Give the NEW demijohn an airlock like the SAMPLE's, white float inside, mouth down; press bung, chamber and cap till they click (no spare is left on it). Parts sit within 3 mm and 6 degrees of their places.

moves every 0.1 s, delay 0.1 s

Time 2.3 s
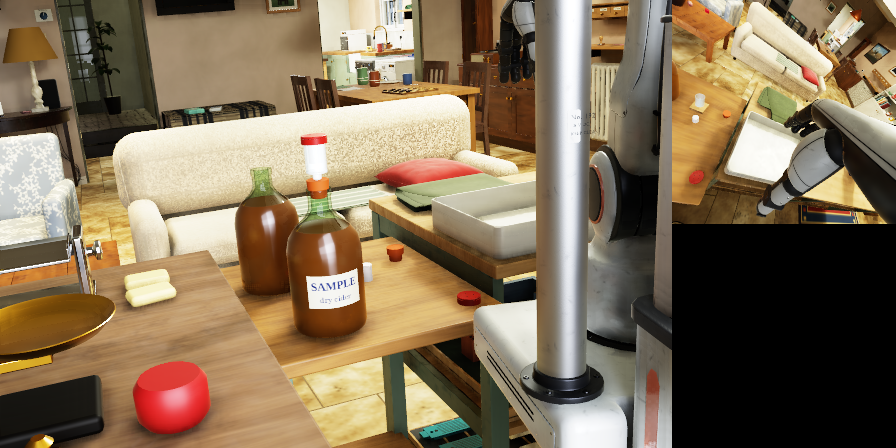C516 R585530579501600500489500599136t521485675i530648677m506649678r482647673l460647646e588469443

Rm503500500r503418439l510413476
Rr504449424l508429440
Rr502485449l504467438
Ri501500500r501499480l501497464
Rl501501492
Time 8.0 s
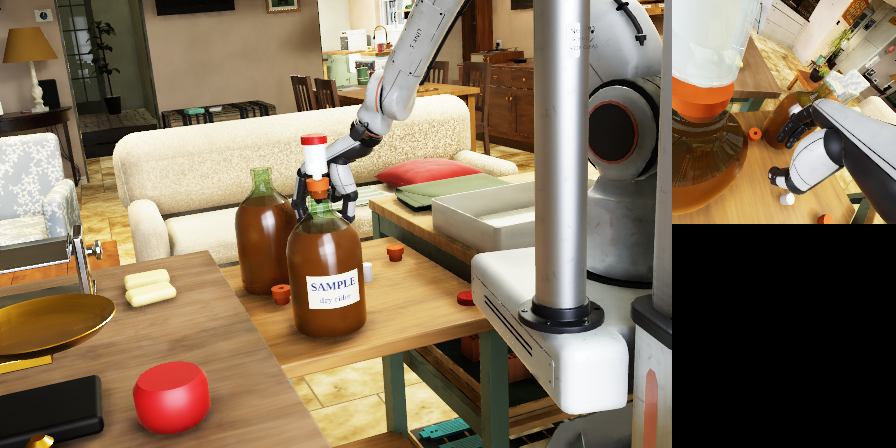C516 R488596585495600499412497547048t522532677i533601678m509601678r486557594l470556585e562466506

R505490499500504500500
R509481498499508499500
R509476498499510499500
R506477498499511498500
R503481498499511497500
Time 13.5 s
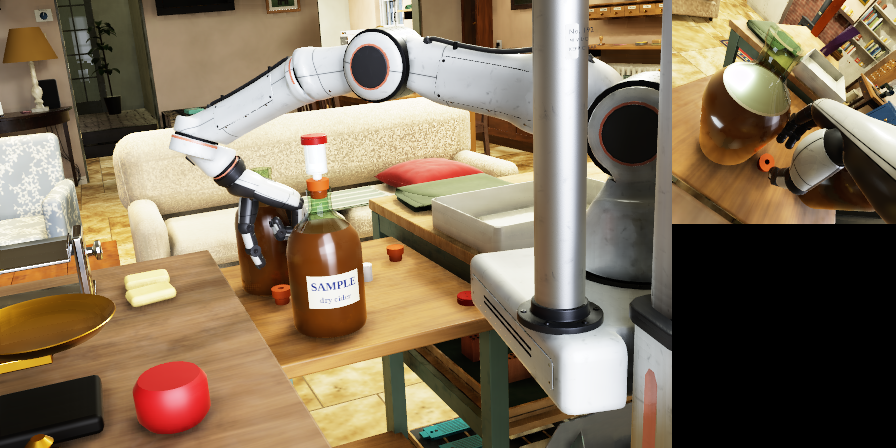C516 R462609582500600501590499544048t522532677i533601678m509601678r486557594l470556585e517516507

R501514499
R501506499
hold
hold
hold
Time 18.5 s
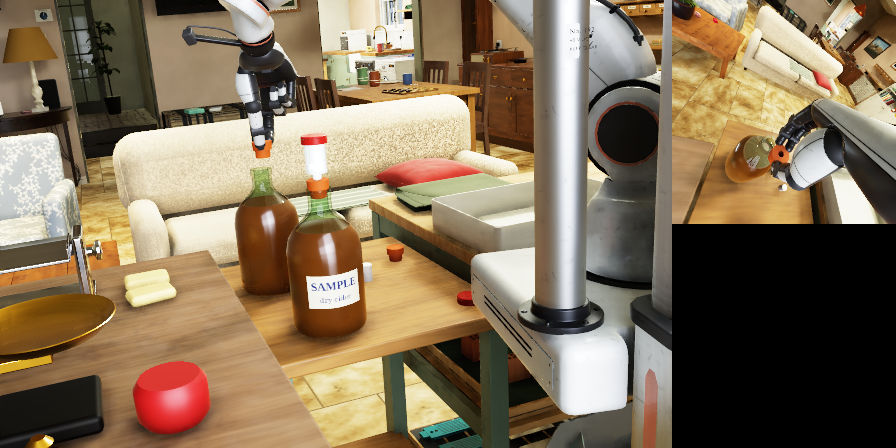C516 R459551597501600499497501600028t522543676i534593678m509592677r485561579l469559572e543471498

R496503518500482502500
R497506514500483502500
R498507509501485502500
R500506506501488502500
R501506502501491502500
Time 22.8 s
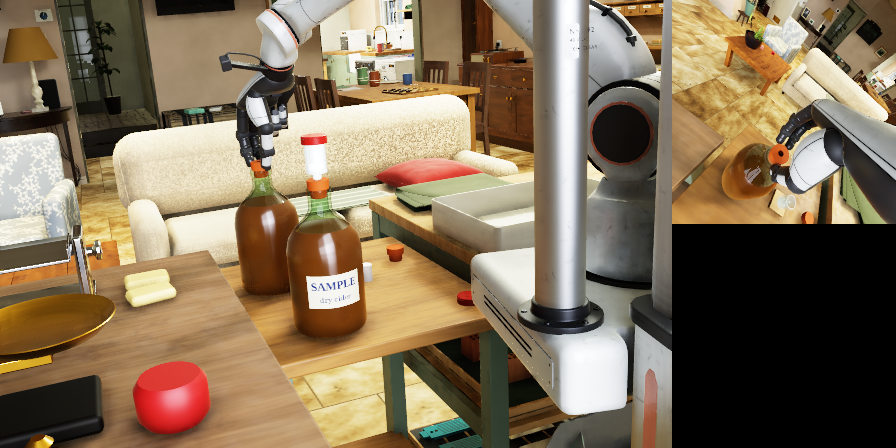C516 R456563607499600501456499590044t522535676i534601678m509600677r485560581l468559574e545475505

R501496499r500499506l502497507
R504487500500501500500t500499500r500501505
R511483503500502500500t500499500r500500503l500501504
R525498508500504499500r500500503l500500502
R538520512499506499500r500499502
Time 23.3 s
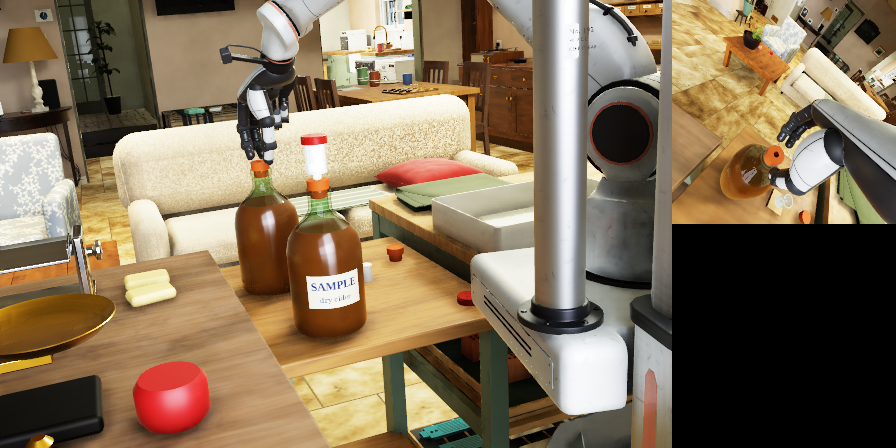C516 R458559608499600501457499590051t521530676i534603678m509602677r485559591l470556583e546473505

R541534512499506500500r500499502l501499501
R539538511500506500500t500502500i500498500m500499500
R536541510500506500500t500503500i499500500l501500500
R533542509500505500500t501510499i499497500m500496499r500500497l500501497
R533543508500505499500t500501500i500501500m500500501r501500500l500501500
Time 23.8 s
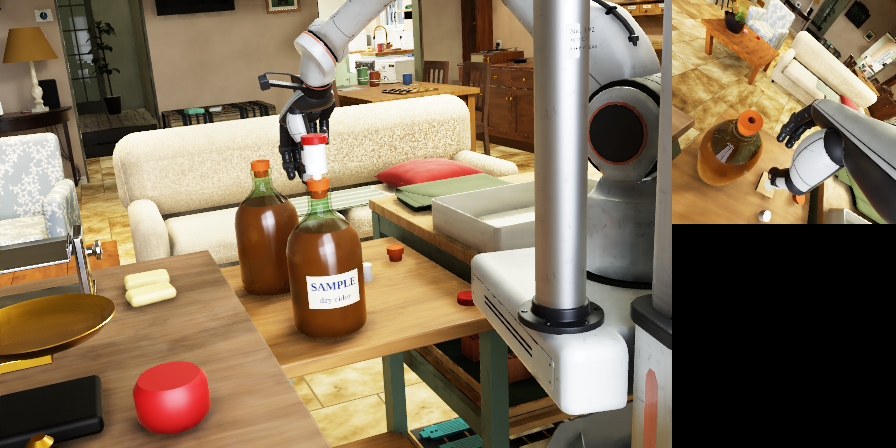C516 R478576615499600500467500595049t521532676i534602678m509602677r486557594l470555585e551473508

R530541507501504499500t500506499i500497500m500497500r500500498l500500499
R526538506501504500500t499495501i501500501m500501501r500500502l501500502
R519530505501503500500
R513523503
R508515502500501500500
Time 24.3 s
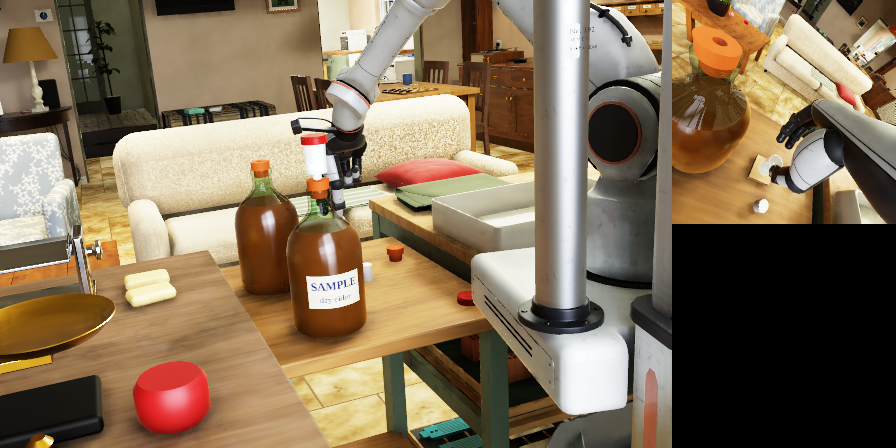C516 R492598619500600500474500597046t521533677i534601678m509600678r486557593l470556585e553478515

R505507500500501500500
R502500500
hold
hold
R502508499t500502500i500498500m500499500
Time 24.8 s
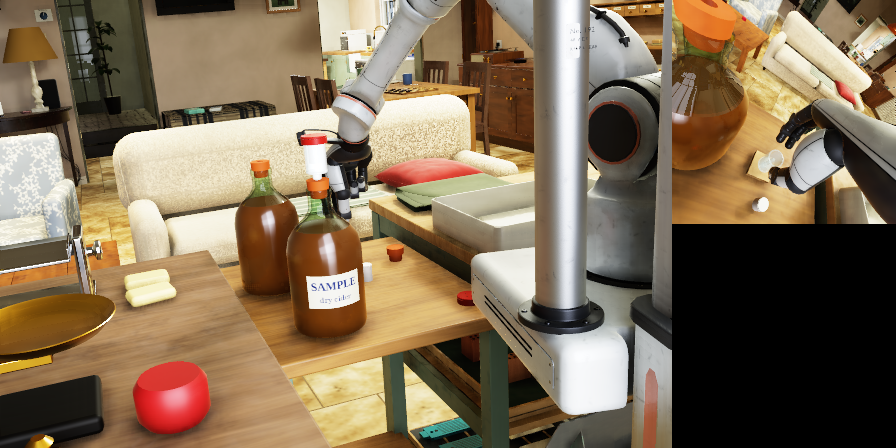C516 R494602620500600500475500597048t521532677i534601678m509601678r486557594l470556585e553479517

R503518499t501506499i499496499m500497499r500500499l500500499
R503524499t500502500i500498500m500498500r500499500l500499500
R502524500i500499500r500500501
R502521500r500500501
R502517499t500503500i500496500m500497500
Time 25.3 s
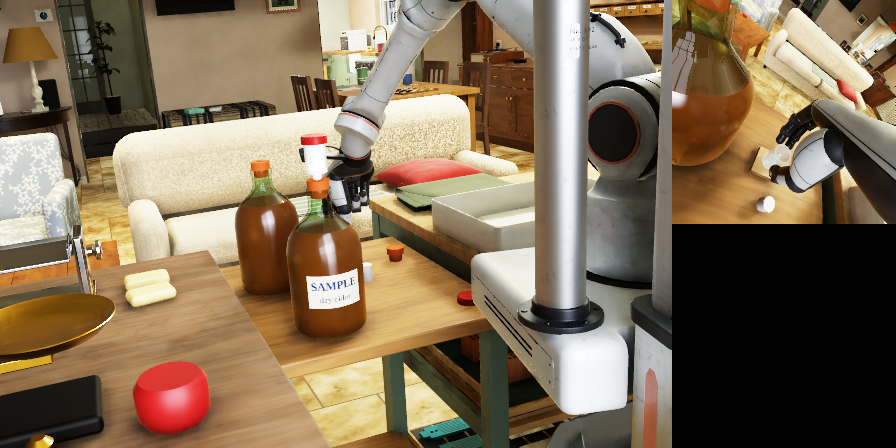C516 R495612620500600499475501597043t521535677i534599678m509599678r486557594l470555585e551484520

R501511499t500504499i500497499m500498499r500500499l500501499
R501507499t501511498i499494499m500495499r500501496l501501497
Rt500502500i500498500m500499500r500500499l501500500
R501500500t500506499i500497500m500497500r500500498l500500499
Rt500506498i500496499m500497499r500500496l500500496
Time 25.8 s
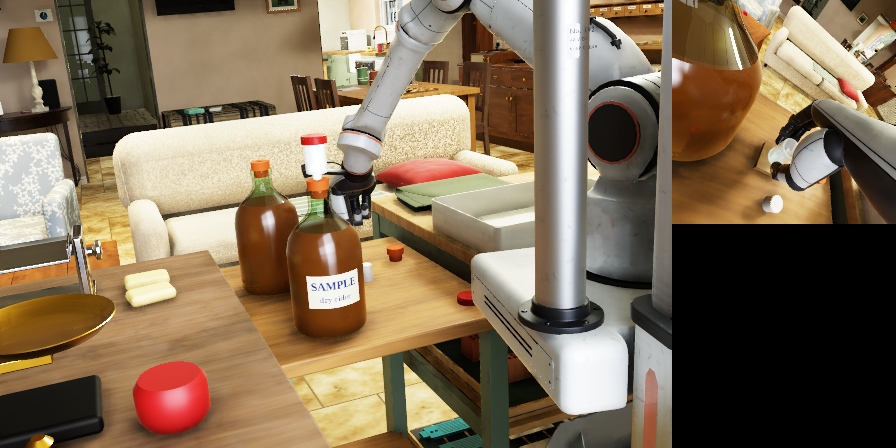C516 R495618620500600500475500597033t522541676i533594678m509595677r486557592l470556583e550487522

Rt501509498i499496499m500496499l501501496
Rt502516496i499492498m500492497r500500496l501501496
Rt502523493i498488497m499489496r500501496l501501497
Rt502523493r500501496l500501497
Rt502524493i498486497m499487496r500501496l500501497
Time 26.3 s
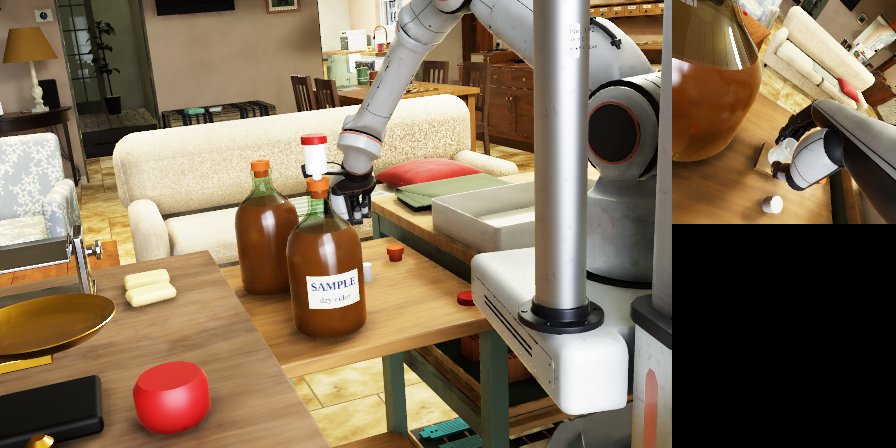C516 R495618620500600500475500597029t522543675i534593678m509594677r486557587l470557578e550487522

Rt503524493i498486496r499501496l500501497
Rl500501497
R501497499r499501497l500501497
R501487499
R499473499m500489496r500502498l500501499
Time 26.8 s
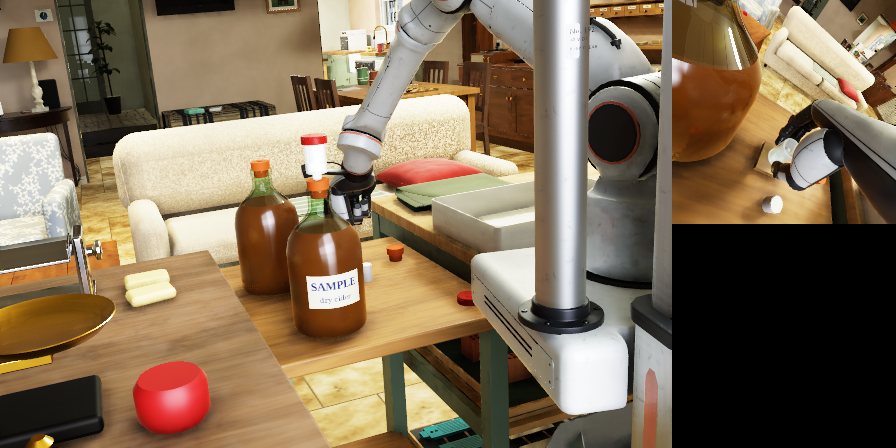C516 R495618620500600500475500597028t521543676i533592678m508593677r486559581l469559573e550487522

R494459497500499500500
R488450494500498500500
R484446493500497500500
R482446492500496500500
R481447492499496500500
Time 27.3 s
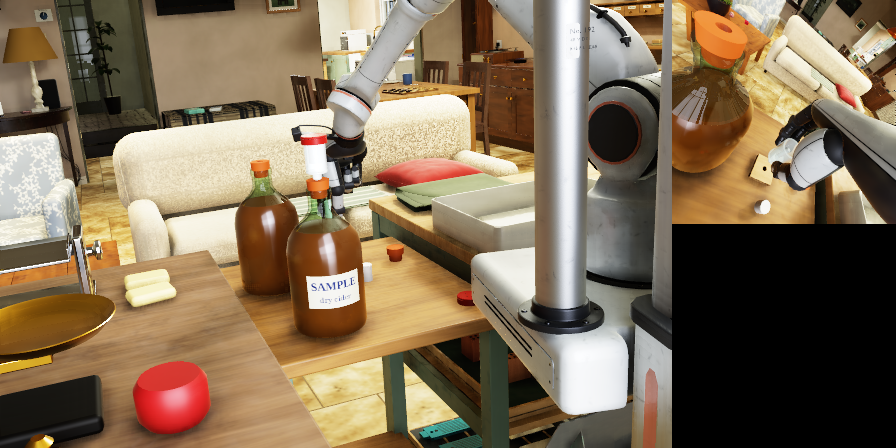C516 R490597619500600501473499596028t521543676i533592678m508593677r486560579l469560572e552477514

R480446492499496500500
R478447491500496500500
R477448491500496500500
R476449491499496500500
R474450491500495500500
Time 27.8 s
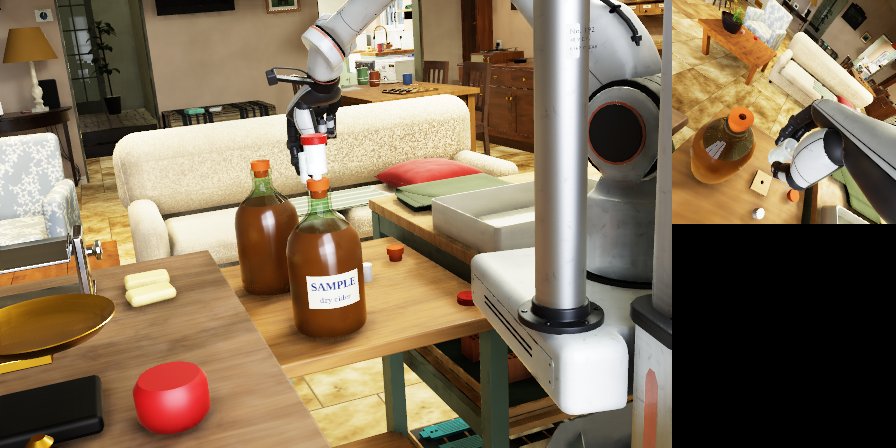C516 R479569615500600501466499594028t521543676i533592678m508593677r486560579l469560572e554470506

R472453490500495501500
R470458489500495501500
R468469489500496501500
R470482489500496501500
R479497492
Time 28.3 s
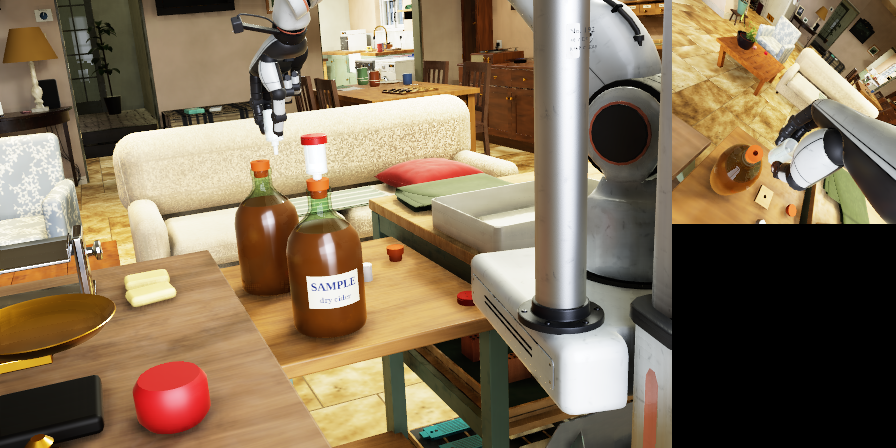C516 R463546609499600501459498591028t521543676i533592678m508593677r486560579l469560572e550470503

R488505495501498501500
R496505498
hold
R501499499
hold
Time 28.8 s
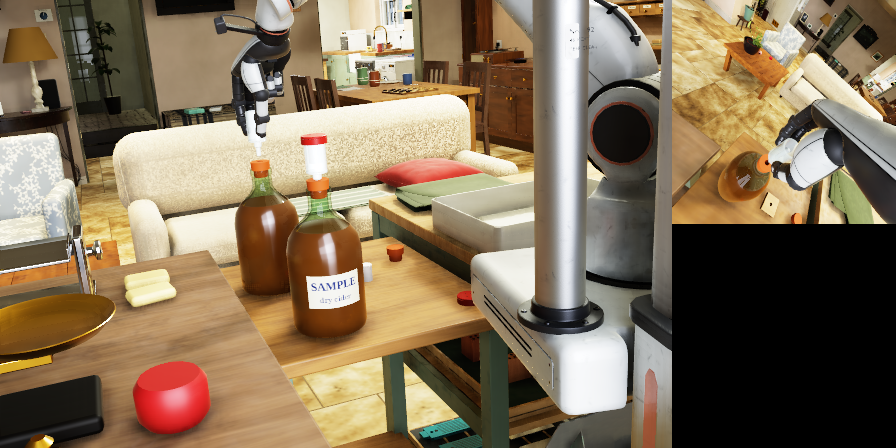C516 R456546607499600502456497590028t521543676i533592678m508593677r486560579l469560572e547472503

R501500499
R502502499
R502505499
R502505500
R501504500
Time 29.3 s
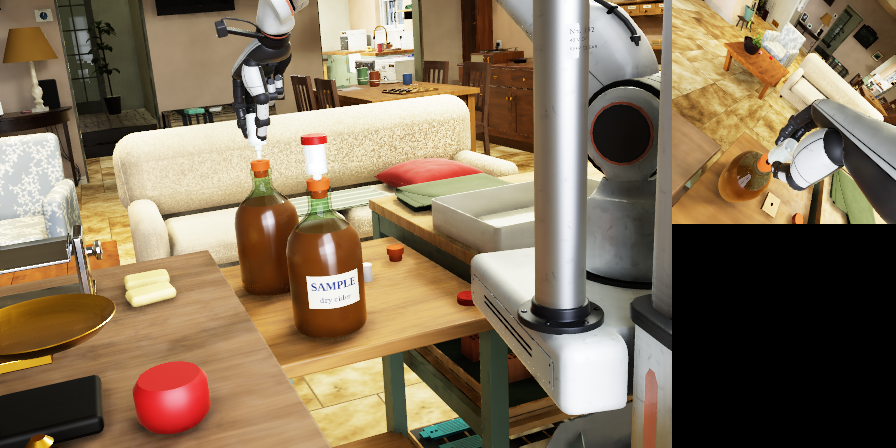C516 R456548607498600502456497590028t521543676i533592678m508593677r486560579l469560572e547472503

R501503499
R501503498
Rt504525492r500501500
hold
hold
R502499498
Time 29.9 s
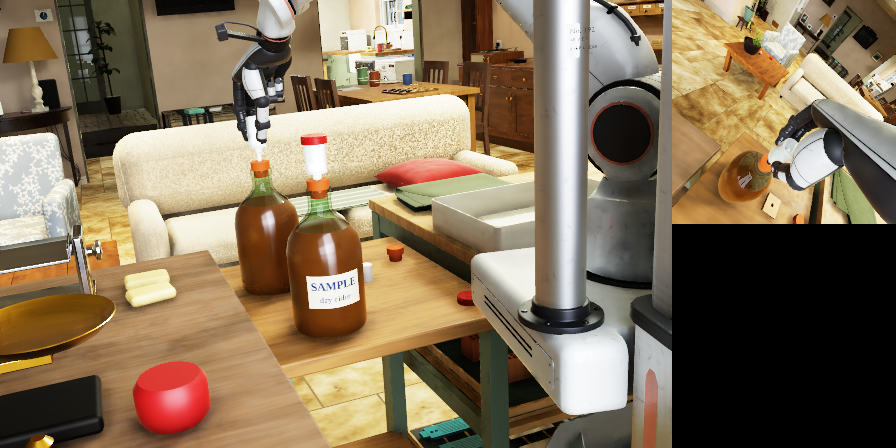C516 R456549607498600503455497589028t521543676i533592678m508592677r486561580l469560572e547472503

R502497498
hold
R501499499
R501501499
R501502499
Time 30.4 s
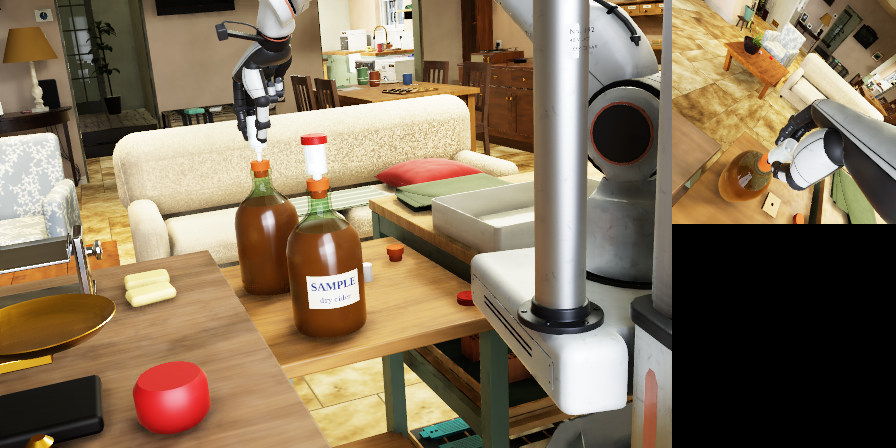C516 R456549607498600502456497590028t521543676i533592678m508593677r486561580l469560572e547472503

hold
hold
R502498499
R502495500
R501496500
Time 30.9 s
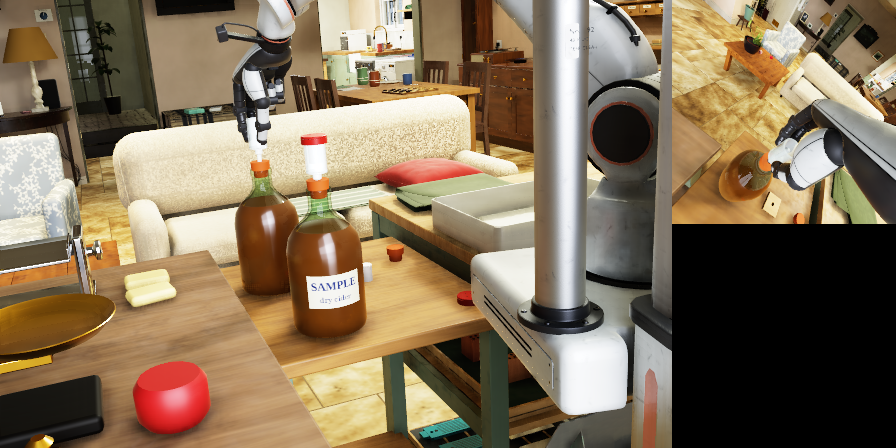C516 R456550607498600502456497590028t521543676i533592678m508592677r486561580l469560572e547472503

R501499499
R501502499
R501503499
hold
hold
R502500498
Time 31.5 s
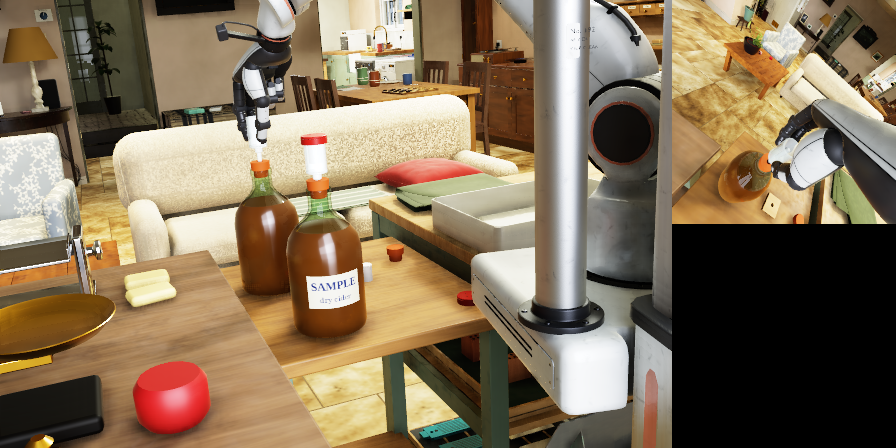C516 R456549607498600502455497589028t521543676i533592678m508592677r486561580l469560572e547472503

R502497498
hold
R501499499
R501501499
R501502499
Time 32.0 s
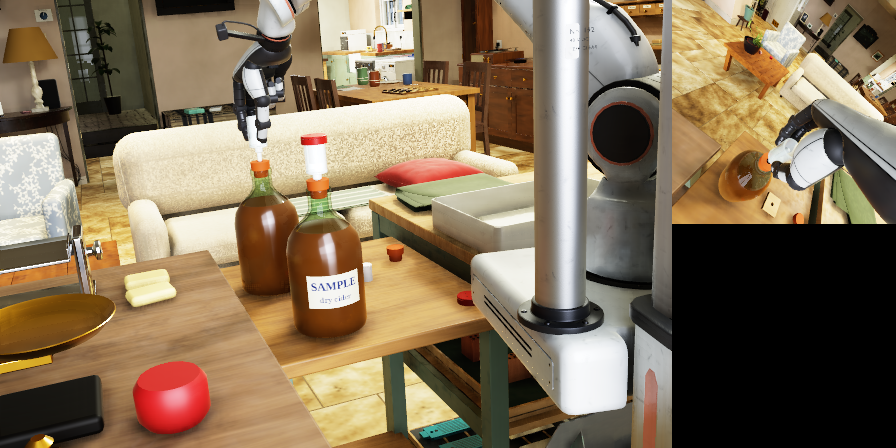C516 R456549607498600502456497590028t521543676i533592678m508592677r486561580l469560572e547472503

hold
hold
R501500499
R501501499
R501502499
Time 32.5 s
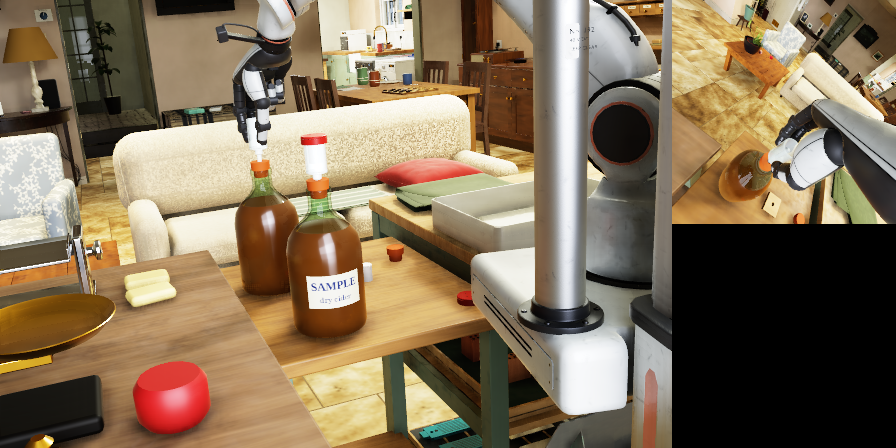C516 R456550607498600502456497590028t521543676i533592678m508592677r486561580l469560572e547472503

R502503499
R502502499
R501502499
R501502499
R501502499
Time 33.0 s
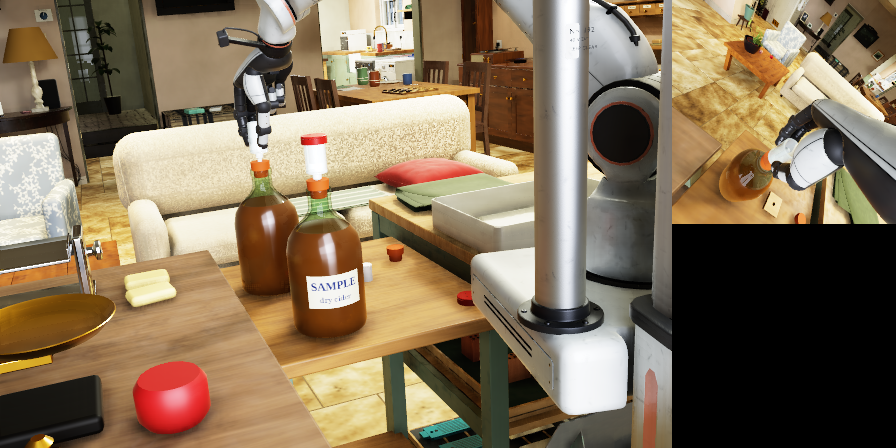C516 R456552607498600502456497590028t521543676i533592678m508592677r486561580l469560572e547472503

R501502499
R501502499
R501503499
R502503499
R502504499t504525492i498486495
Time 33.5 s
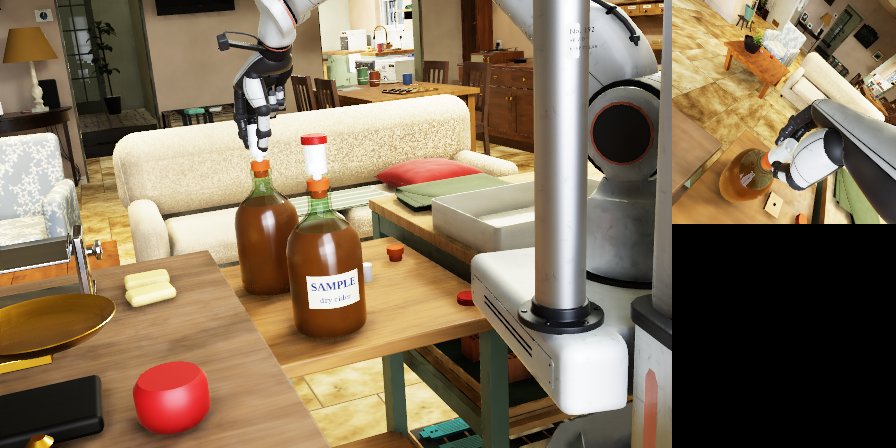C516 R456554607498600502455497589028t521543676i533592678m508592677r486561580l469560572e547472504

hold
R502504499
R502505499
R502506499
R501507499
R501508499
R502509499
R502510499
R502511499499500499500
R502511499498500499500
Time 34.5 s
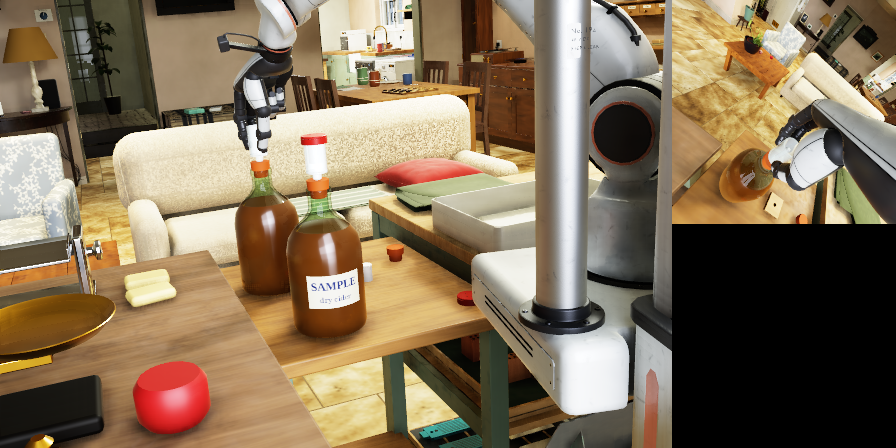C516 R456554607498600503455497589028t522543675i534592677m508592677r486561580l469560572e547472504

Rt502525492i498487497
R501499500500500500500
hold
hold
hold
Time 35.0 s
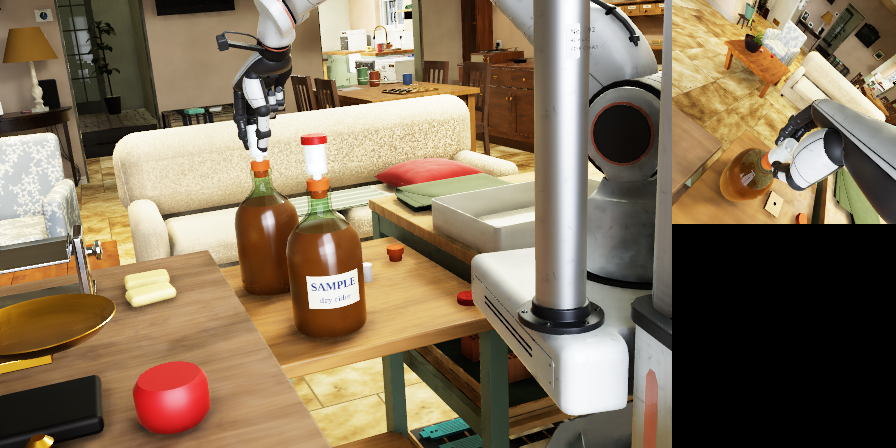C516 R456554607499600502455498589028t521543676i534592678m508592677r486561580l469560572e546473504

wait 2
R501499500t502519495i499491498m500491497
R501498500t501506498i499497499m500497499
Rt500499500i500501500m500501500
R501498499t500499500
Rt500499500i500502500m500502500
Rt500499500i500503500m500503500
Rt500494500i500506500m500506500r500499502l500499502
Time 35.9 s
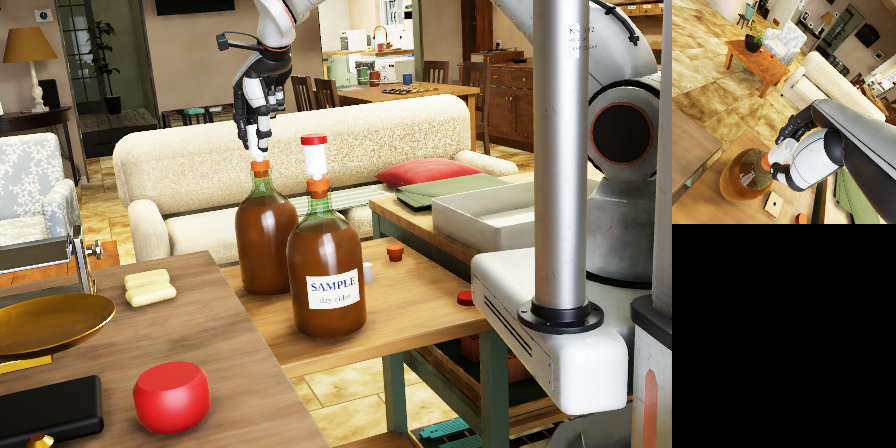C516 R456554607499600502455498589033t521540676i534594678m508594677r486561580l469560572e546473504

Rt500489500i500508500m500509500r500500505l500500504
Rt500491500m500506500r500498505l500498505
Rr500497509l501497508
hold
R501491499i500501500m501500500r500499507l501500504
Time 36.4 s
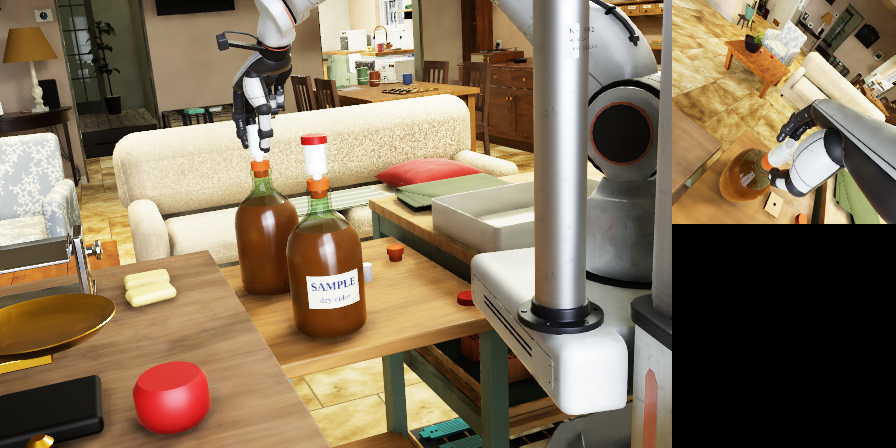C516 R456554607499600502455498589051t521530676i534602678m508603677r486558588l469556580e546473504

R501479499r500500503l501500502
R505467499500498500500r500500503l501500502
R510461500500494500500
R519468502500489500500l500499501
R530486503500485500500t500499500
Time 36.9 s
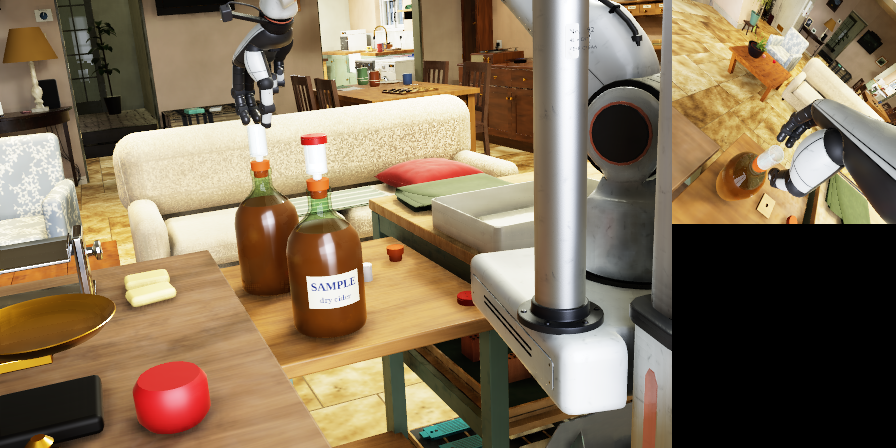C516 R458539607498600502450497586052t521529676i534603678m509603677r486557594l470556584e549470503

R535504503499482500500t500505500i500496500m500496500
R534513502499482500500t500509500
R532520501499483500500i500496500m500496500
R529525500499483500500t500502500i500496500m500496500
R527528500499483500500t500501500i500496500m500496500
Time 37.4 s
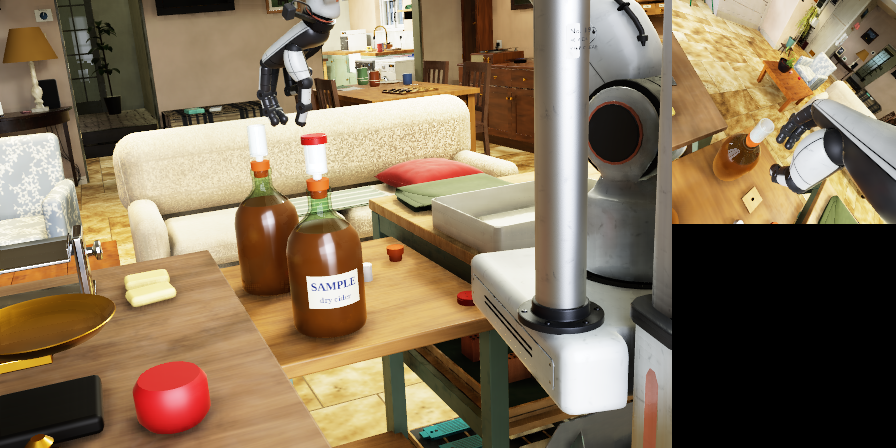C516 R475545609499600502425498566040t521538676i534599678m509598677r486557594l469555584e559466504

R525531499499483500500t500501500i500496500m500496500
R524534498499482500500t500505499r500500499l501500499
R523536498499481500500t500500501r499500500l501500500
R521536498499481501500t500503500i499498500m500498500r500500499
R520537497499482501500t501511498i499493499m499494498r500501496l500501497
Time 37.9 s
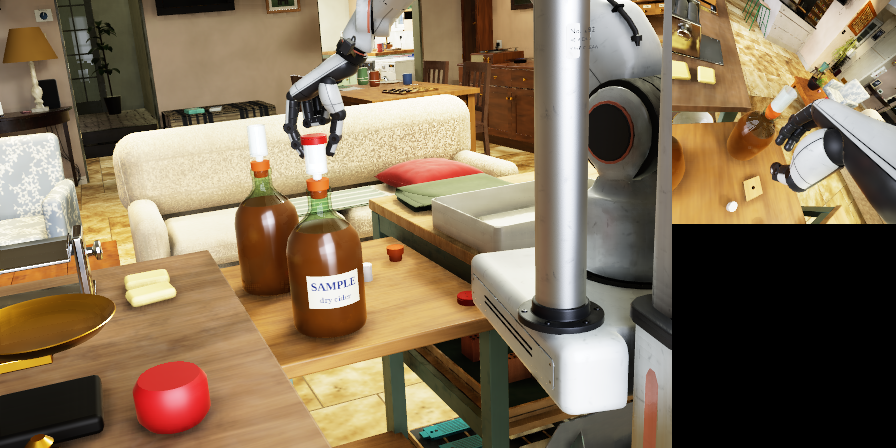C516 R487562609500600501407499536034t521539676i534594678m509594677r486557594l470555584e563469510

R519538496499482500500t500502500i500499500m500499500r500501500l500500501
R518538496499481500500t500496501i501502501m500503501r500500501l500500501
R516538497500481500500
R516538496500482500500i500502500
R515538495499482499500t500499500
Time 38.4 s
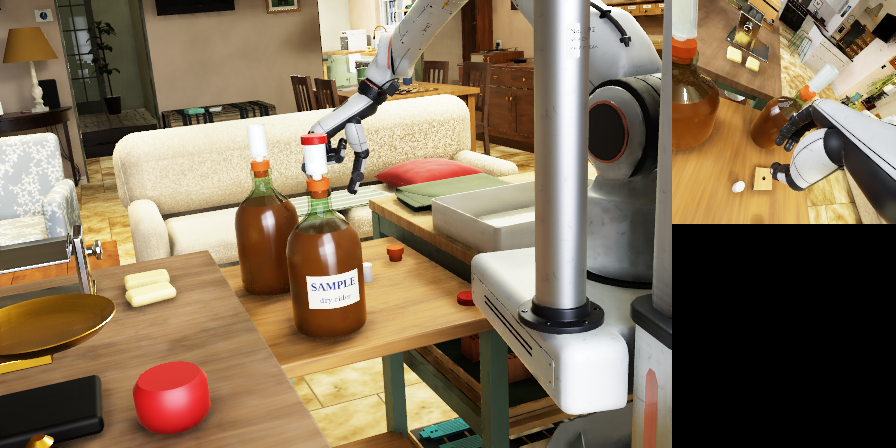C516 R496583608499600501400499501033t522539676i534594678m509594678r486557593l470555584e564479522

R515539496499481499500
R513539496500481500500
R513539495500482500500
R512536495500484500500
R510531497500486500500
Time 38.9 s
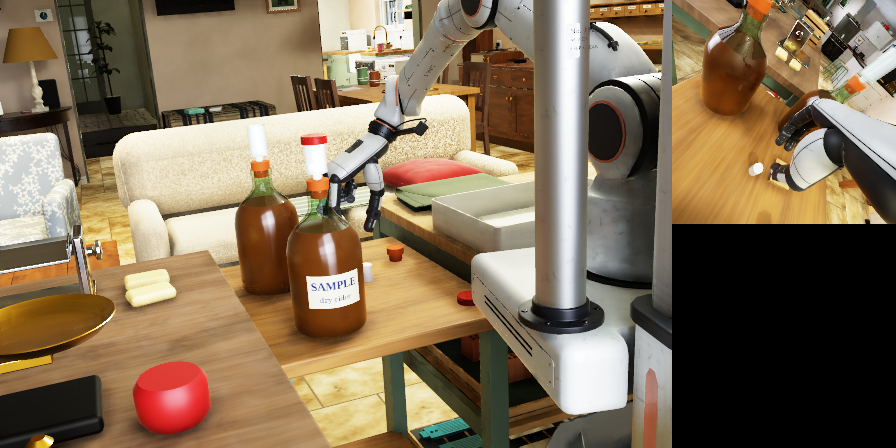C516 R503605606500600500406500466034t522539676i534594678m509594678r486557593l470555584e563494533

R507525497500489499500
R505519497499493499500
R503511498500496500500
R502503499500499500500
hold
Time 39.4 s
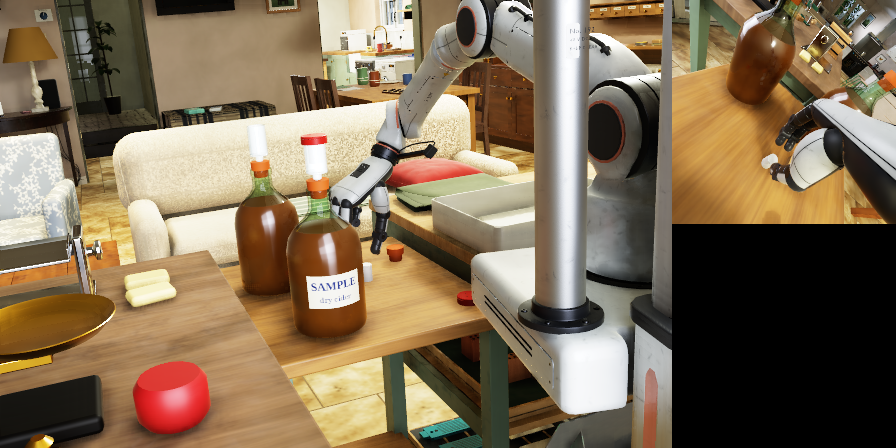C516 R506616605500600500412500452034t522539676i534594678m509594678r486557593l470555584e562505538

R501499499
Rm500499500
R502503500t500501500
R504508500t500505499i500498500m500497499r500500498l501500498
R504512500t500502500m500498500r500500501l501500500
R503512499t500502500i500499500m500499500r499500500
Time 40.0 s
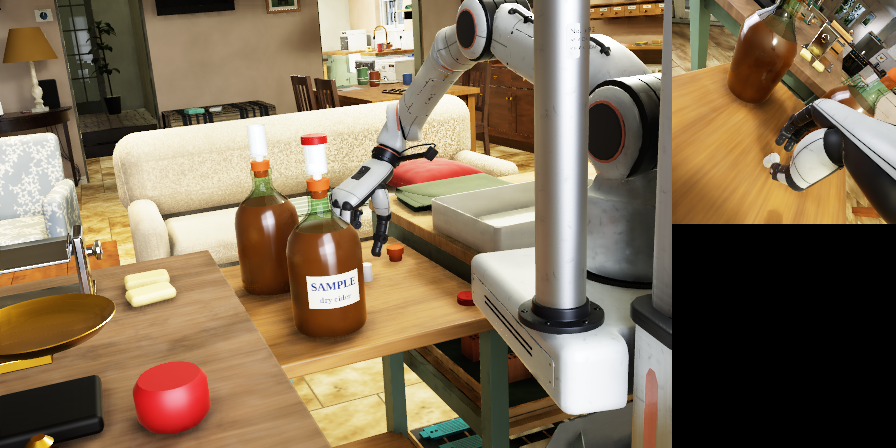C516 R507618605500600500412500452032t522540676i534594678m509593678r486557593l470555584e562506538

R502510499t500503500i500498500m500498500r500501497l500501498
R501506499t500503500i500496500m500496500r500500501l500500501
R501503499t500503500i500496500r500500501
Rt500501500i500499500m500499500l500499501
Rt500505499i500498499m500498499r500500496l500501497
